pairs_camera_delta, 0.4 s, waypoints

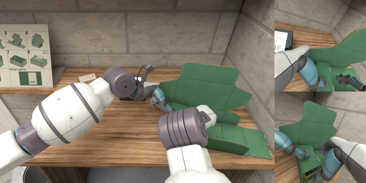R 181 126 604, -1 51 86, 86 -44 27, 85, tips 20 3 153, 30 108 155, 6 108 154. L 140 65 669, 73 67 10, -18 34 -92, 46, tips 24 -13 153, 21 -105 155, 9 -55 87. Base. Camera 1379, -1 -76 -65

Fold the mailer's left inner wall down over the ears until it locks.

R: position x=-4 y=-7 z=-2 rotation rx=+11.9 ry=-0.9 rz=-10.8 grip=+8 thumb thumb_x=+4 thumb_y=-3 thumb_z=+0 index index_x=+0 index_y=+4 index_z=+0 middle middle_x=+0 middle_y=+5 middle_z=+0 | L: position x=+0 y=+4 z=+1 rotation rx=+0.2 ry=-0.3 rz=+0.3 grip=-1 thumb thumb_x=-2 thumb_y=+0 thumb_z=+0 index index_x=+0 index_y=+2 index_z=+0 middle middle_x=+0 middle_y=+0 middle_z=+3 | base forward=+0 left=+0 turn_left=+0.0
